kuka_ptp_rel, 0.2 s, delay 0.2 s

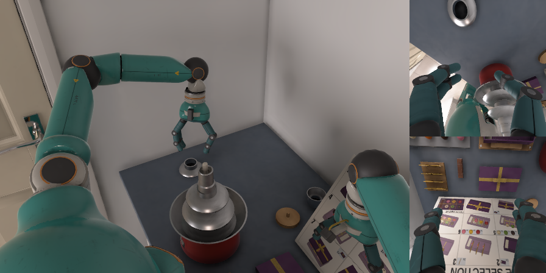R joints 103 53 -68 95 99 -97 -25, 493 -120 246, 0 0 -100, 0 100 0, 126, tips 0 -75 146, 12 74 147, -12 74 147. L joints 100 91 -92 90 -63 86 -32, 434 419 184, -19 -16 -97, 67 -75 0, 61, tips 0 39 145, 12 -39 146, -12 -38 147. Torso joints 457. Base. Camera 48 -389 924, 37 70 -62, 86 -50 -5

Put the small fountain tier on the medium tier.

R: PTP_REL {A1 -0.02, A2 0.09, A3 0.03, A4 0.15, A5 0.02, A6 0.01, A7 0.06}
L: PTP_REL {A1 -3.78, A2 -3.12, A3 -0.15, A4 -8.44, A5 -0.19, A6 -0.78, A7 -9.76}
L: GRIP(60.9)
